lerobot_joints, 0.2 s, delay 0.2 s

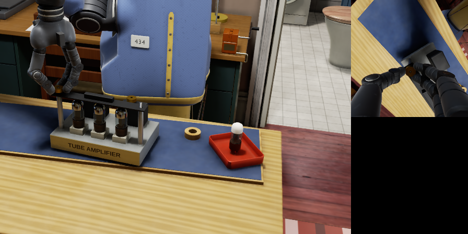R joints 145 41 -122 119 -78 38 32, 622 -238 188, 0 1 -100, -62 78 1, 16, tips 0 -20 176, 15 18 178, -15 17 178. Torso joints 452. Camera 1725 33 725, -87 3 -49, 1 100 5
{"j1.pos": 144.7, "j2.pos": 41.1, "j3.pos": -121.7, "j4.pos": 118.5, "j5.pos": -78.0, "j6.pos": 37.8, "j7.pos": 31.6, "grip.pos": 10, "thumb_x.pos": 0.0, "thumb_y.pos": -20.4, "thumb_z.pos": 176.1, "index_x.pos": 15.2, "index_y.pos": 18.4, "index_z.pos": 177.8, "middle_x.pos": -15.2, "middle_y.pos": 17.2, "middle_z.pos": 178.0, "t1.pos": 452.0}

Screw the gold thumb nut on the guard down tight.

{"j1.pos": 145.3, "j2.pos": 41.0, "j3.pos": -122.3, "j4.pos": 118.9, "j5.pos": -77.7, "j6.pos": 38.1, "j7.pos": 74.9, "grip.pos": 1, "thumb_x.pos": 0.0, "thumb_y.pos": -7.7, "thumb_z.pos": 171.3, "index_x.pos": 15.2, "index_y.pos": 8.9, "index_z.pos": 174.2, "middle_x.pos": -15.2, "middle_y.pos": 7.7, "middle_z.pos": 173.9, "t1.pos": 452.4}
